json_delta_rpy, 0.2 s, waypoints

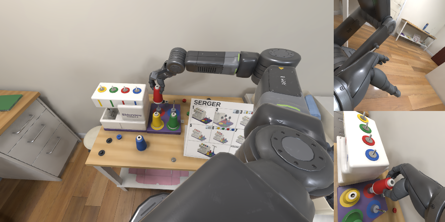R 505 -333 973, 1 -1 -100, 99 13 1, 32, tips 15 24 124, 24 71 125, 6 71 125, -10 43 56, -22 42 51. L -82 334 539, -77 44 -47, 51 86 -3, 96, tips 15 12 123, 21 -106 124, 4 -106 125, -13 -107 122, -28 -104 102. Base. Head -37 49. Camera 60 -48 1420, 51 -40 -76, -61 -80 1

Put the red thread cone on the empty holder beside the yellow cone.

{"right": {"position": {"x": -0.1, "y": 0.2, "z": -34.2}, "grip": 0.18, "thumb": {"thumb_x": 3.2, "thumb_y": 28.5, "thumb_z": -9.3}, "index": {"index_x": -2.1, "index_y": -15.7, "index_z": -4.0}, "middle": {"middle_x": 0.0, "middle_y": -14.7, "middle_z": -5.2}, "ring": {"ring_x": -0.3, "ring_y": -0.6, "ring_z": 0.1}, "little": {"little_x": 0.4, "little_y": 0.0, "little_z": 0.1}}, "base": {"forward": 0.3, "left": 0.0, "turn_left": 0.0}}
